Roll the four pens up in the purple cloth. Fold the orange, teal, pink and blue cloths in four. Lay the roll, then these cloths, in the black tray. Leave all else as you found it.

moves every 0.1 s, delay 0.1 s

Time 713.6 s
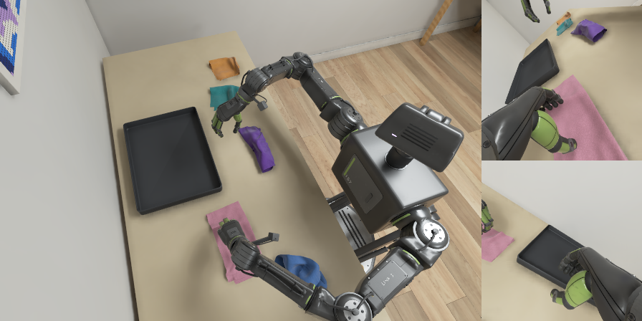C559 R485718414495599484407490466040t515519624i521574625m504574625r487575622l473577609e557702486 L496755326500600502541502409075t515498624i521408625m504408625r487407622l473409608e567704263

L501511500
L501508500500501500500
L501506500
L501505500
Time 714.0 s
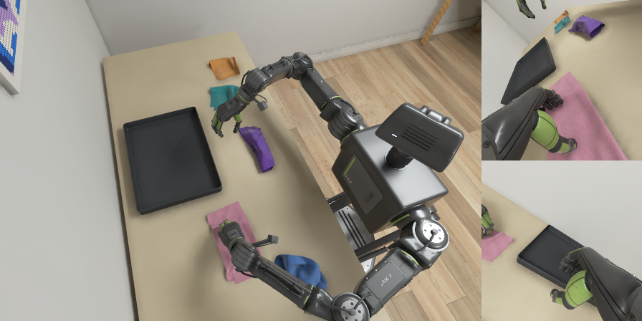C559 R485718414495599484407490466040t515519624i521574625m504574625r487575622l473577609e557702486 L495759326499600502539502408075t515498624i521408625m504408625r487407622l473409608e567708263

L501503499
L501502499
hold
hold
hold
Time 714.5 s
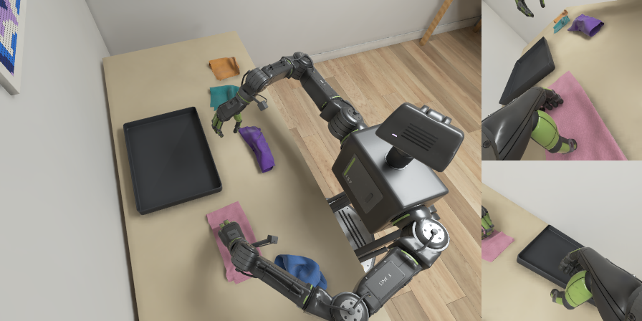C559 R485718415495599484407490466040t515519624i521574625m504574625r487575622l473577609e557702486 L495760326499600501539501408076t515499624i521408625m504408625r487407622l473409609e567708264

L501503499
hold
Lt501499501
hold
hold
L502504498
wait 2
L502504497t501497500i500501500m500502500r500502500l499499500
Lt501494500i499505500r500507500l499503501
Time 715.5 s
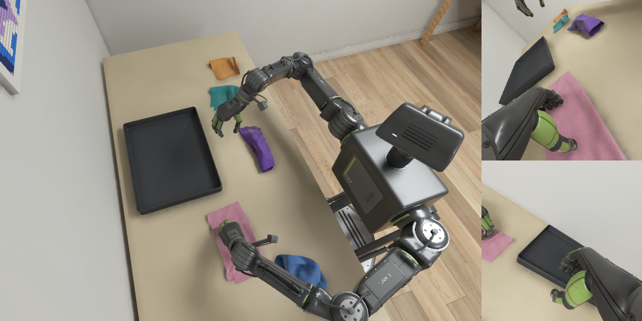C559 R485718415495599484407490466040t515519624i521574625m504574625r487575622l473577609e557702486 L495760326499600501539501408076t515499625i521408625m504408625r487407622l473409608e567708264

L502504496t501486500i499509500m500505500
L502504496t501478499i499513500m500507500r500506500l500504500
L502504497t501478499i500511500m500508500r500505500l500504500
L502504498t501480498i500510499m500509499r500507500l500506500
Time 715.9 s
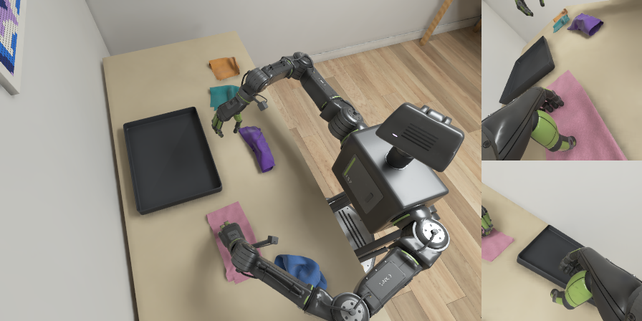C559 R486718414495599484407490466040t515519624i521574625m504574625r487575622l473577609e557702486 L496760325499600501540501408062t515491625i520417625m504412625r487414622l472413609e567708263

L502504498t501489498i500508499m500509499r500510500l500510500
L503504498t501496500m500507500r500509500l500507500
L503503498t500503501i500501501m500503501r500504500
L503503497t500509502i501495501m500499501r500497500l500497500
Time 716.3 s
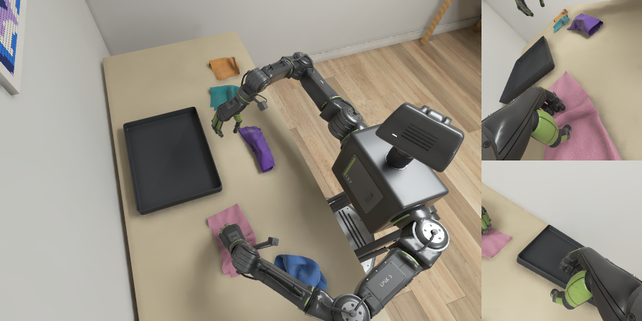C559 R485718414495599484407490466040t515519624i521574625m504574625r487575622l473577609e557702486 L496761324499600501539501408033t515473623i520428624m504423624r487425622l472423609e568709263

Lt500513502i501492501m500496501r500494500l500495500
L503504496t500512501i501494500m500499500r500496500l500497500
Lt500511501i500496500r500499500
L502505495i500502500m500503500r500502500l500502500
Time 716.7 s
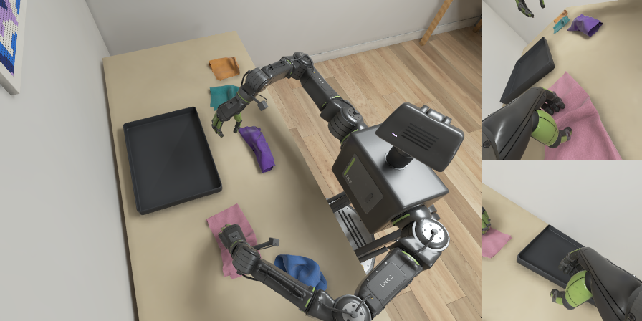C559 R485718415495599484407490466040t515519624i521574625m504574625r487575622l473577609e557702486 L496760324499600501539502408042t515479624i521422625m504421625r487421622l472419609e568709262

L502505495t501507501l500502500
L503505495t501499500i500502500m500501500r500505500l500505500
L503505496t501490499i500504499m500502499r500505500l500505500
L503505496t502482497i499508499m501504499
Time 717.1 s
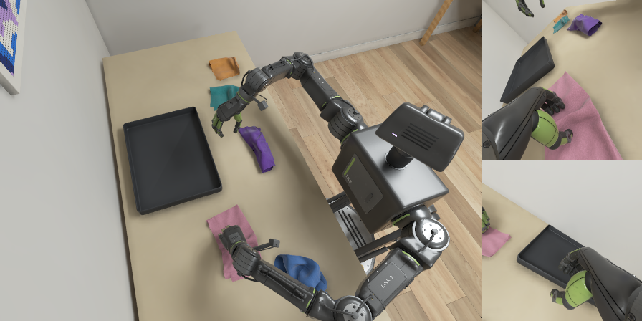C559 R485718415495599484407490466040t515519624i521574625m504574625r487575622l473577609e557702486 L497760323499600501539502408043t515481624i521423625m504423625r487423622l472421609e569709262

L502505497t502481496i499509499m501505499
L502504497t502485497i500508499m500505500r500503500l500502500
Lt501490498i500508499m500505500r500505500l500504500
L503503496i500507499m500505500r500505500l500505500
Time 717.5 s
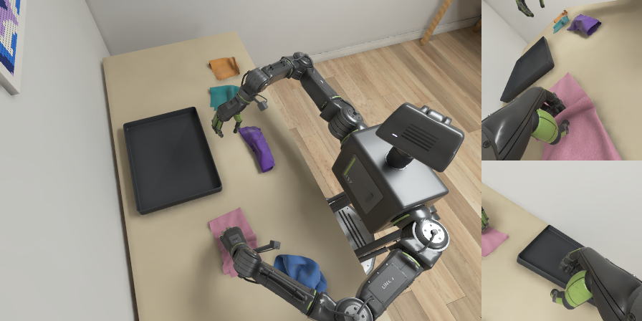C559 R485718415495599484407490466040t515519624i521574625m504574625r487575622l473577609e557702486 L497761322499600502539502408016t517461620i521432624m504429624r487428622l472426609e569709261

L503503496t500495499i500506499m500505500r500505500l500505500
L503503496t500496499i500505499m500504500r500504500l500505500
L503503496m500503500r500504500l500504500
Lt500497500i500504500m500503500r500503500l500503500
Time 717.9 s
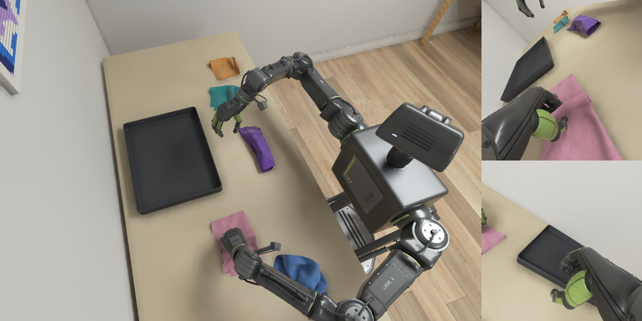C559 R485718415495599484407490466040t515519624i521574625m504574625r487575622l473577609e557702486 L497761321499600502539502408006t517457620i521437623m504434624r487434622l472432609e570709260

L502503496t500496499i500505500m500503500r500503500l500503500
L503503496t500495499m500503500
L503503496t500494498i500506499m500504500r500503500l500503500
L503503496i500506498
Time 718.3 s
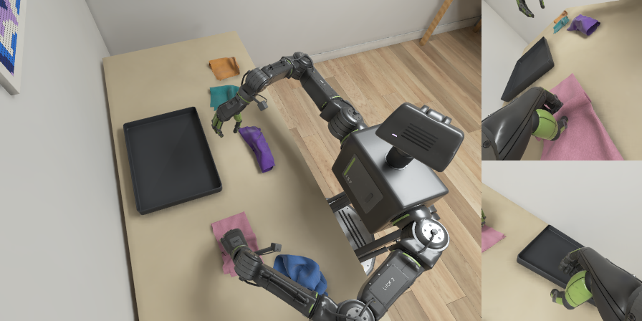C559 R485718415495599484407490466040t515519624i521574625m504574625r487575622l473577609e557702486 L498761321499600502539503408003t517456620i521438624m504436624r487438622l472436609e571709260

L503504496t500494498i500507498m500504499r500502500l500502500
L503504496t500493498r500502500l500502500
L503504496
L503504496i499507498
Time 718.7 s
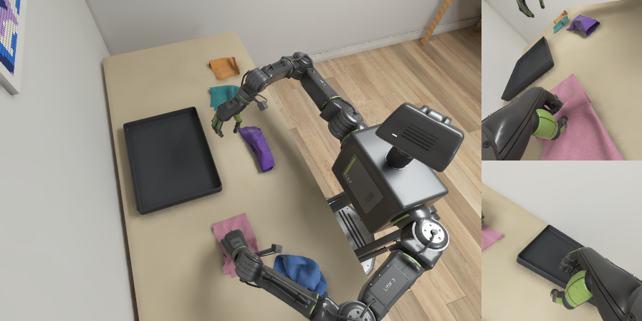C559 R485718415495599484407490466040t515519624i521574625m504574625r487575622l473577609e557702486 L498761320499600502539503408002t517455620i521439624m504438624r487440622l472438609e571710259

Li499508498m500504499
Lt500493497r500501500l500501500
L502504497
Li500509498
L502504497
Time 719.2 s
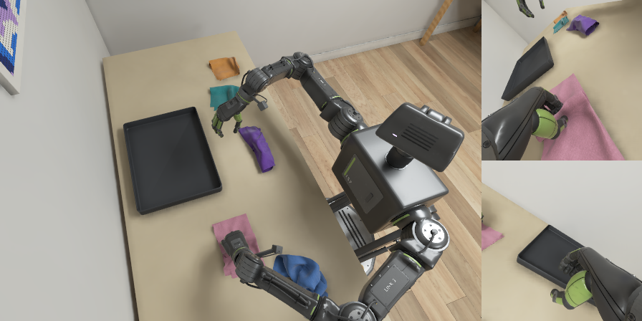C559 R485718415495599484407490466040t515519624i521574625m504574625r487575622l473577609e557702486 L498761319499600502539503408001t517455621i520438624m504439624r487442622l472439609e571710259

Ll500501500
Lt500492497i500509497m500504499r500501500
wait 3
Lt500491496
hold
hold
L502501498
L502498498e500495500
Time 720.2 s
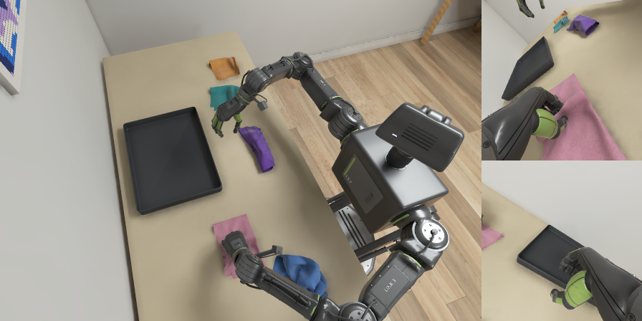C559 R485718415495599484407490466040t515519624i521574625m504574625r487575622l473577609e557702486 L498761319499600502539502408001t517455621i521439625m504440624r487443622l472441609e571710259

L502494499l500501500e501492499
L502489500r500501500
L502486501
L501484501
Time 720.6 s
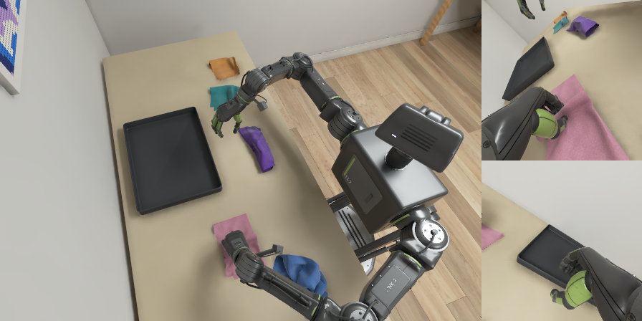C559 R485718414495599484407490466040t515519624i521574625m504574625r487575622l473577609e557702486 L499757319499600502539502408000t517455621i521439625m504440624r487443622l472441609e571706258

L501485500500501500500
L502485500
L502484501
L503482502
